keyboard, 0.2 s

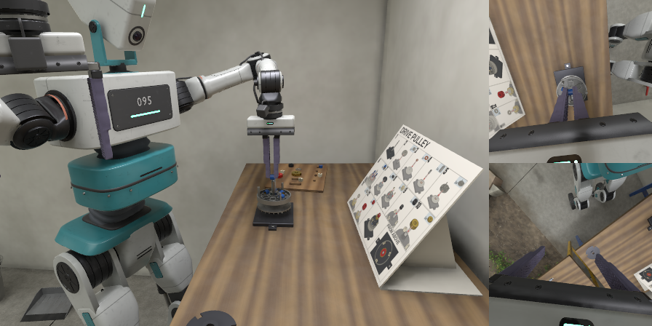R -276 113 419, 0 100 1, 82 -1 57, 128. L 67 300 852, 0 100 0, -98 0 18, 12. Camera 1273, -1 30 95, 100 5 0

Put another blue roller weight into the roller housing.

L> f26 s1 x12
